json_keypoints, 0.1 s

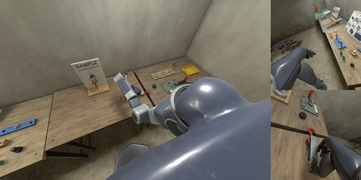R 470 -316 860, 0 1 -100, -69 -73 -1, 14, tips 17 26 106, 17 67 108, 6 43 73, -10 41 63, -22 40 57. L 342 480 1251, 25 8 -97, -3 -100 -9, 96, tips 15 12 123, 21 -106 124, 4 -106 125, -13 -107 122, -28 -104 102. Base. Head -36 53. Camera 94 -43 1543, 49 -36 -80, -59 -81 0
{"right": {"points": [469.3, -316.6, 980.5, 481.4, -303.3, 860.6, 457.9, -328.3, 860.4], "thumb": [17.3, 26.1, 106.1], "index": [17.1, 67.5, 107.8], "middle": [6.0, 43.3, 73.2], "ring": [-9.8, 40.8, 62.6], "little": [-21.6, 39.8, 56.6]}, "left": {"points": [312.1, 470.3, 1366.6, 340.3, 422.0, 1245.6, 343.3, 537.5, 1255.8], "thumb": [15.0, 12.0, 123.1], "index": [21.1, -105.7, 124.2], "middle": [4.0, -106.2, 125.3], "ring": [-12.5, -106.9, 121.5], "little": [-28.1, -104.4, 102.2]}, "base": [0.0, 0.0, 0.000], "head": [-0.635, 0.920]}

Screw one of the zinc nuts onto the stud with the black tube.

{"right": {"points": [468.4, -316.9, 980.3, 474.3, -300.0, 860.4, 464.3, -333.0, 860.3], "thumb": [17.3, 26.2, 106.1], "index": [17.0, 67.4, 107.7], "middle": [6.0, 43.3, 74.2], "ring": [-9.8, 41.1, 63.9], "little": [-21.6, 39.7, 58.6]}, "left": {"points": [311.3, 470.3, 1366.7, 339.7, 422.1, 1245.7, 342.7, 537.6, 1256.0]}, "base": [0.2, 0.0, 0.000]}
